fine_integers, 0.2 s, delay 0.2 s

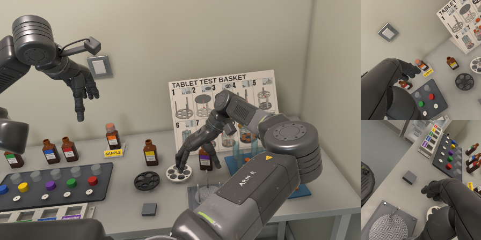R 492 -274 129, -9 1 -100, -6 100 1, 96, tips 15 -12 123, 21 106 124, 4 106 125, -12 107 122, -28 103 103. L 437 -13 407, 0 0 -100, -100 0 0, 96, tips 15 12 123, 21 -106 124, 4 -106 125, -13 -107 122, -28 -104 102. Base. Camera -198 -300 721, 85 8 -51, 2 -99 -11
49239,-27447,12875,858,-30459,-140,9600,1477,-1236,12289,2104,10570,12418,393,10622,12533,-1247,10657,12180,-2763,10279,10310,43700,-1274,40696,22231,-22172,29,9600,1505,1200,12308,2108,-10565,12424,399,-10619,12530,-1252,-10689,12154,-2812,-10438,10221,0,0,0

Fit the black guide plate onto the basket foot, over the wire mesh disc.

52993,-18274,12477,3375,-30748,-10,9582,1478,-1258,12321,2100,10668,12395,397,10644,12518,-1240,10600,12180,-2793,10487,10250,43797,-1177,40656,22228,-22168,34,9600,1505,1200,12308,2108,-10565,12424,399,-10619,12530,-1252,-10689,12154,-2812,-10438,10221,4,2,1
